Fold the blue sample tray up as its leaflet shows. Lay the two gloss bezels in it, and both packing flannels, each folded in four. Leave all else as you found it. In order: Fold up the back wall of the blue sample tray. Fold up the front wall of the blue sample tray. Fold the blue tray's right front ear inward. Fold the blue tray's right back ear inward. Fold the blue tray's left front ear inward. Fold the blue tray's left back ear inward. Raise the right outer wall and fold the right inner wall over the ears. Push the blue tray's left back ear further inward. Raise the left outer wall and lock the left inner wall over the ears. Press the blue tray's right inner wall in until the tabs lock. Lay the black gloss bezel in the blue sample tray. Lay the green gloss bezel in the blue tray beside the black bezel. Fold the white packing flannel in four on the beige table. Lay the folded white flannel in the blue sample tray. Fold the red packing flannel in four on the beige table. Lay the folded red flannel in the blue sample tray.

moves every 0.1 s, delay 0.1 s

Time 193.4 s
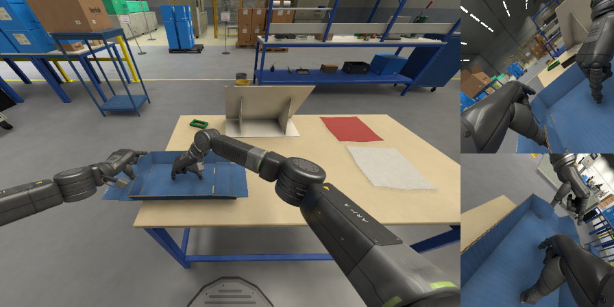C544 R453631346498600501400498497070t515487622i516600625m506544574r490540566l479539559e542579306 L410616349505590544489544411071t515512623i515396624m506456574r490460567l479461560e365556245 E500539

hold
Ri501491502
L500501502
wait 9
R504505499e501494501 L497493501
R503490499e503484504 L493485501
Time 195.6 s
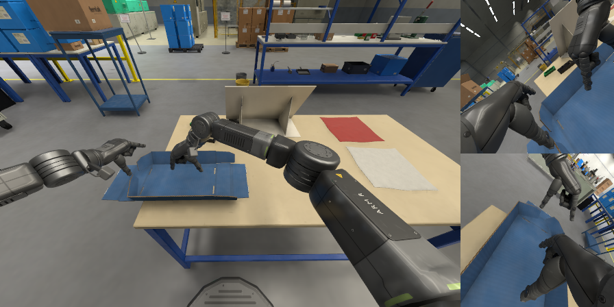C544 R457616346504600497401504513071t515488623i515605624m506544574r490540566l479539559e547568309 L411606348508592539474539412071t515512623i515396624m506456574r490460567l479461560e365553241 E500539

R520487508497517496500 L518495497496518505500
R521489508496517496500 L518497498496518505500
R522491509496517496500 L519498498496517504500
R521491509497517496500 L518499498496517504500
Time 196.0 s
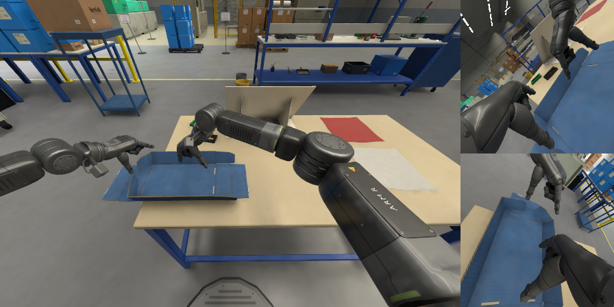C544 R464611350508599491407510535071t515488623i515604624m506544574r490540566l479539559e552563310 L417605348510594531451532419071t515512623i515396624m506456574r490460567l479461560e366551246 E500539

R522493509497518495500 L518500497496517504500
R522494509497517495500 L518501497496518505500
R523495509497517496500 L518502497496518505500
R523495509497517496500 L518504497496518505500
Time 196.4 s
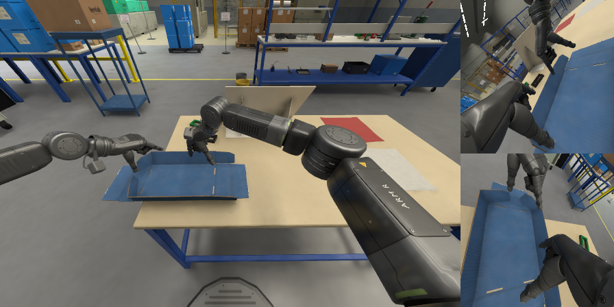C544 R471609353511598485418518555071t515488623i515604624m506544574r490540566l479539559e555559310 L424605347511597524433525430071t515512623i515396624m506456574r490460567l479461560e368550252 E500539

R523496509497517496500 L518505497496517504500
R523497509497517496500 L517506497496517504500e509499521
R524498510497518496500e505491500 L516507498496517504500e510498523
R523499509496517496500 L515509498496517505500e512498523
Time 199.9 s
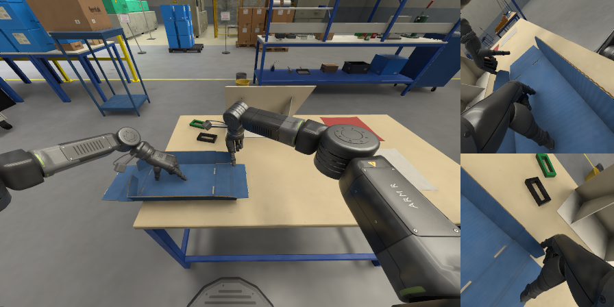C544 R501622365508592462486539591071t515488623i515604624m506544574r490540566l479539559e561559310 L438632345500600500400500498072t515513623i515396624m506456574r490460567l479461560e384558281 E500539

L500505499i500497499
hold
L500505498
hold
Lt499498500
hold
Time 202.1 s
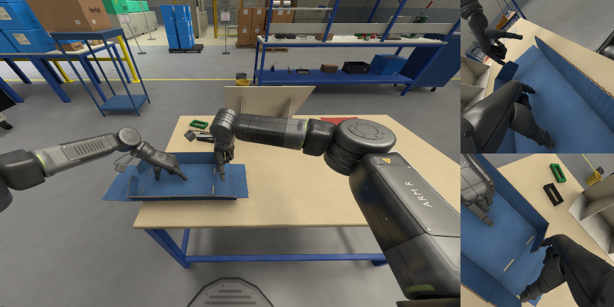C544 R489616344506593463484537591073t515488623i515608623m506544574r490540566l479539559e564555310 L438632345500600500400500498072t515513623i515394623m506456574r490460567l479461560e385558282 E500539

R476497502i501498501
R478499505
R480500507
R483502509 Li500501500
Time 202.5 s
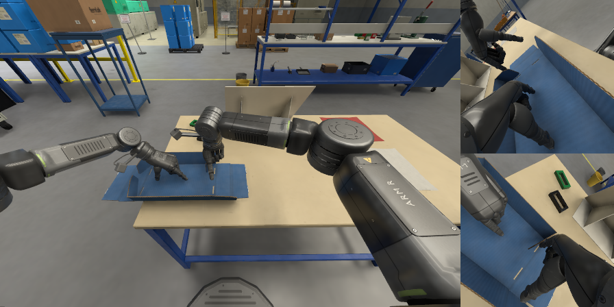C544 R480615345506593463485538591072t515488623i515605624m506544574r490540566l479539559e555556310 L438632345500600500400500498072t515513623i515394623m506456574r490460567l479461560e385558282 E500539

R485503510
R488504510
R490504509 Lt499496501
R493503507
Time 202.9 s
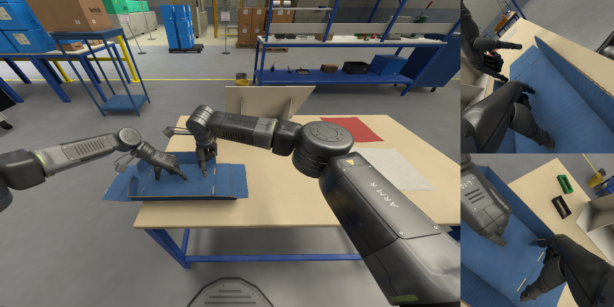C544 R474617348506593463484538591072t515488623i515605624m506544574r490540566l479539559e547557310 L438632345500600500400500498073t515513623i515394623m506456574r490460567l479461560e385558282 E500539

Li501502501
Li501504501
Li501506502
L500504498500500500500i500507502
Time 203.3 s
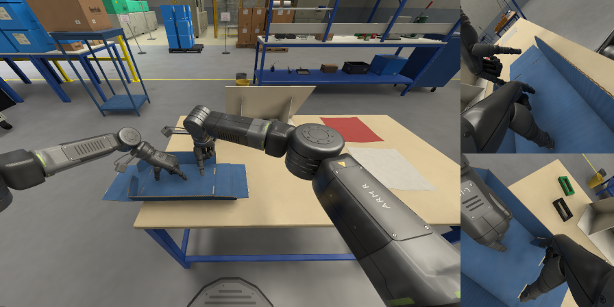C544 R472618350506593463484538591072t515488623i515605624m506544574r490540566l479539559e544558309 L438632345500600500400500498073t515513623i515394623m506456574r490460567l479461560e385558282 E500539

L500504498i500508502
Ri500501500 Li500509503
Lt499495501i500511503
Li500512503
Ri499502499 Li501512503
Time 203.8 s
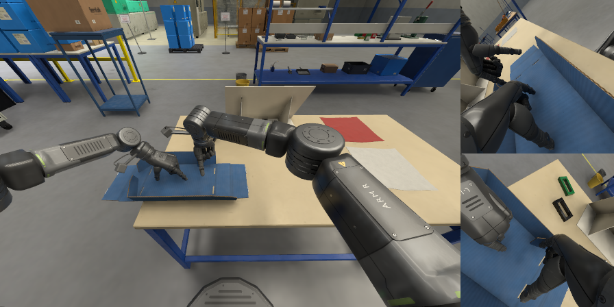C544 R472618350506593463484538591071t515488623i516605624m506544574r490540566l479539559e544558309 L438632345500600500400500498072t515513622i515396624m506456574r490460567l479461560e385559282 E500539

Lt500494502i501512503
hold
Lt500494501
Ri500504499
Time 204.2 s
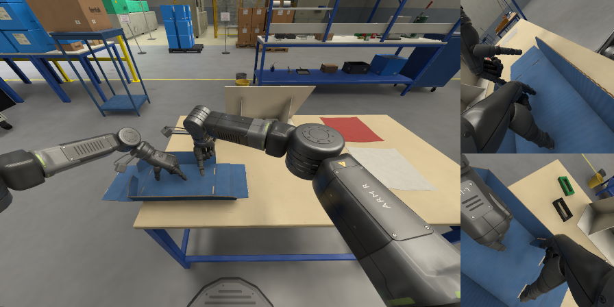C544 R472618350506593463484538591071t515488623i515603624m506544574r490540566l479539559e543558309 L438632345501600500400501498070t515512623i516398625m506456574r490460567l479461560e385559282 E500539

Ri500505498 Lt500496500
R500499499
Li500510502
Ri501501500
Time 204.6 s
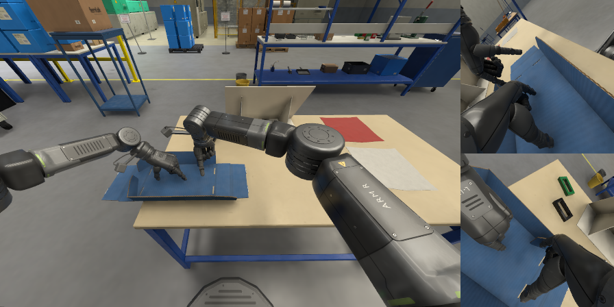C544 R472618350506593463484538591072t515488623i515607623m506544574r490540566l479539559e543558309 L438632345501600500400501498068t515511623i516399625m506456574r490460567l479461560e385559282 E500539

Lt500497501
hold
hold
Ri500499500
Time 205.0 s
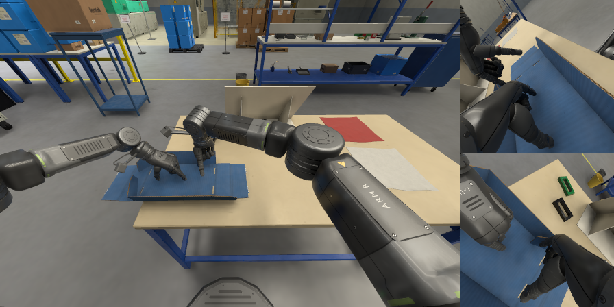C544 R471618350506593463484538591073t515488623i515607623m506544574r490540566l479539559e543558309 L438632345501600500400501498068t515511623i515400625m506456574r490460567l479461560e385559282 E500539

hold
hold
R507496494e511494501
R515494488 Lt501498500
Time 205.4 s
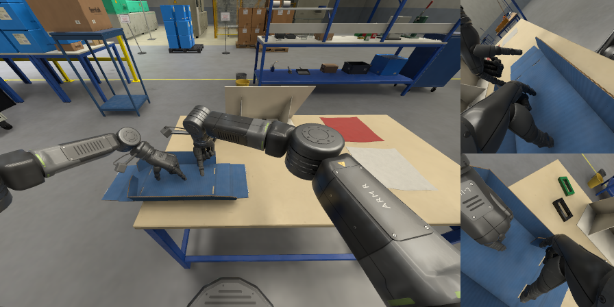C544 R471618350506593463484538591072t515488623i515606623m506544574r490540566l479539559e543558309 L438632345501600500400501498067t515510623i515400625m506456574r490460567l479461560e385559282 E500539

R523493485
R526495485500501500500 L499505498
R528497488
R529500492 Lt501497501
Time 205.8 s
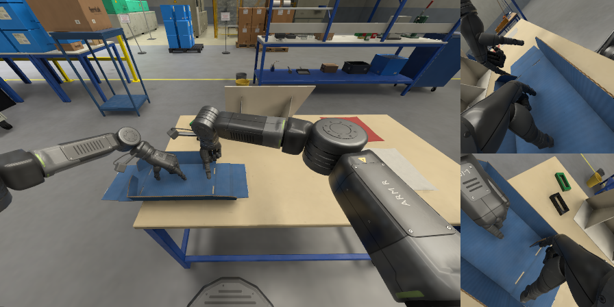C544 R480615345506593463485537592072t515488623i515606623m506544574r490540566l479539559e553555310 L438632345501600500400501498067t515510623i515400625m506456574r490460567l479461560e384558282 E500539

R527502497i500500501
R525502499500499500500
R520499499505498501500e524496497 Lt501498501
R517496497510497503500e527493496 Lt501498500
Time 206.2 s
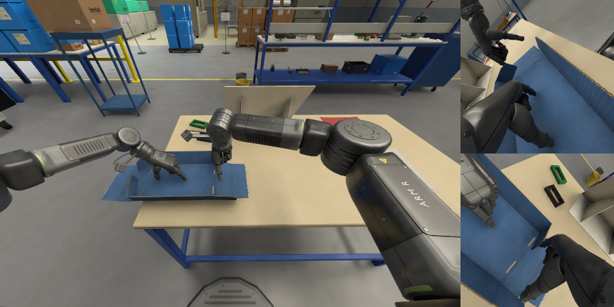C544 R489616344506593464484537592072t515488623i515605624m506544574r490540566l479539559e564556310 L438631345501600500400501498067t515510623i515400625m506456574r490460567l479461560e384559282 E500539

R515491492515497504500
R514489487518496504500
R511487483520495505500
R508488481520495505500 Lt501497501
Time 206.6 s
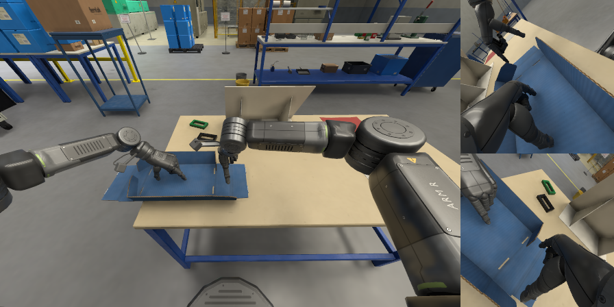C544 R495614342502599484479516596071t515488623i515604624m506544574r490540566l479539559e575553308 L438632345501600500400501498067t515510622i515400625m506456574r490460567l479461560e384559282 E500539

R505490479519495505500
R502491478519495505500
R499492477519495505500e511503496
R498494477519496505500e507505498 Lt501498500
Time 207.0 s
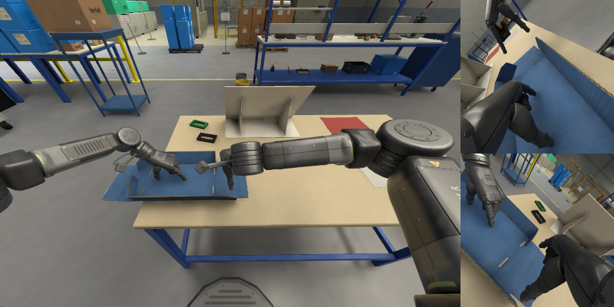C544 R496610335495599510472489595071t515488623i515604624m506544574r490540566l479539559e584553306 L438632345501600500400501498067t515510623i515400625m506456574r490460567l479461560e384559282 E500539

R498497477519496505500e503509499
R498499477519495505500e501516499
R498501481516496504500e500516500
R499504486512497503500e499513501
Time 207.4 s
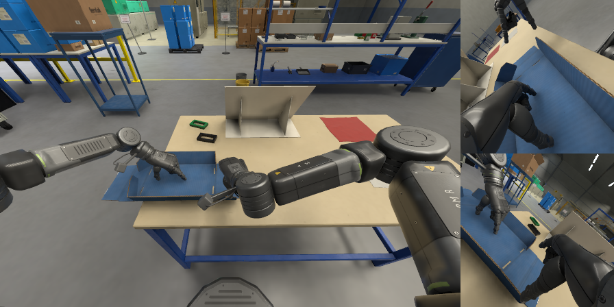C544 R495609327487593534468464588071t515488623i515604624m506544574r490540566l479539559e586556305 L438632345501600500400501498067t515510622i515400625m506456574r490460567l479461560e384559282 E500539

R500512494507498502500e498513500
R500520501e499516499
R500526505e499517499
R500526505e498516499
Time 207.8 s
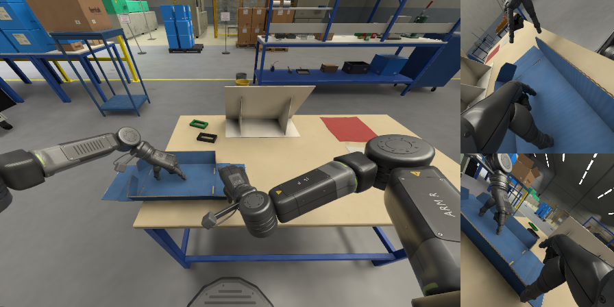C544 R495614326484590541467456583071t515488623i515604624m506544574r490540566l479539559e585562305 L438632345501600500400501498066t515510622i515400625m506456574r490460567l479461560e384559282 E500539

R501517503
hold
R501500500
hold
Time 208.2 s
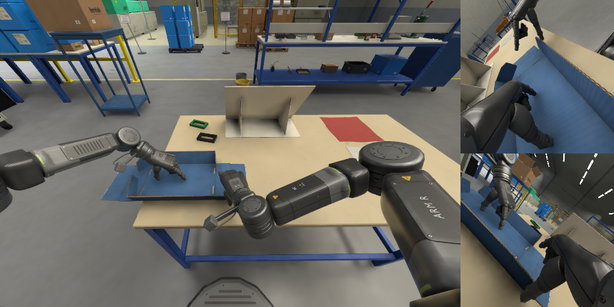C544 R495620327484590541467456583071t515488623i515604624m506544574r490540566l479539559e585566305 L438632345501600500400501498066t516510622i515400625m506456574r490460567l479461560e384559282 E500539

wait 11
R501502508
R501505517500501500500
R501503522
R501498520500502500500e499494501
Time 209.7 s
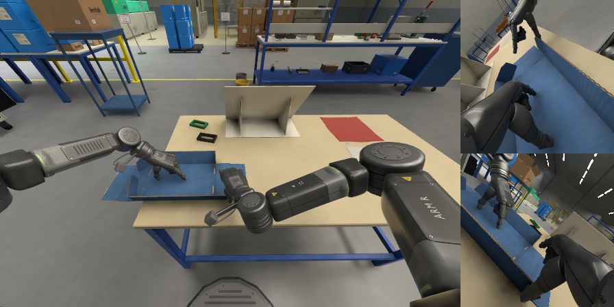C544 R495621331484590541468456584071t515488623i515604624m506544574r490540566l479539559e586566305 L438632345501600500400501498066t515510622i515400625m506456574r490460567l479461560e384559282 E500539

R500494522500503500500
R497494523500503500500
R494494524500504500500
R490494522500504500500
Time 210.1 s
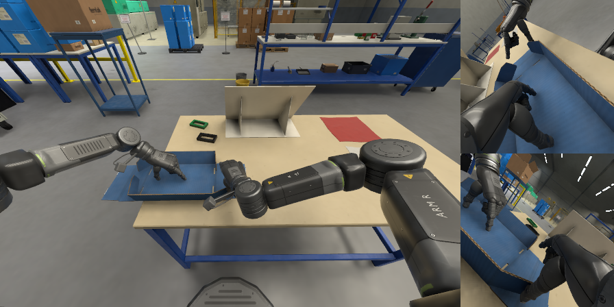C544 R494620340486590541471456585072t515487623i515604624m506544574r490540566l479539559e585564305 L438632345501600500400501498066t515510622i515400625m506456574r490460567l479461560e384559282 E500539

R486494519500504500500e482496507
R484494517500503500500e479496507
R481493513500503500500t500501500e477497507
R479493509500504500500e475499506
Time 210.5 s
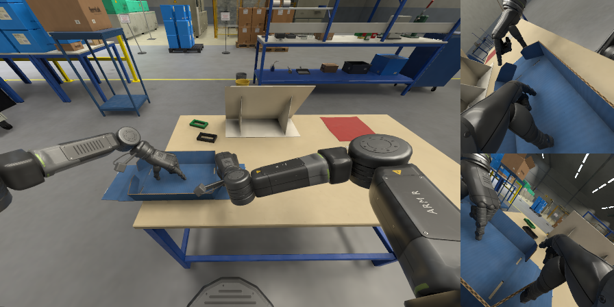C544 R489618347488590542475457586072t515487623i515604624m506544574r490540566l479539559e578563307 L438631345501600500400501498066t516510622i515400625m506456574r490460567l479461560e384559282 E500539

R477493505501504500500e472500506
R476495501501504500500e472501505
R477497497500504500500
R478497494500504500500t501501500
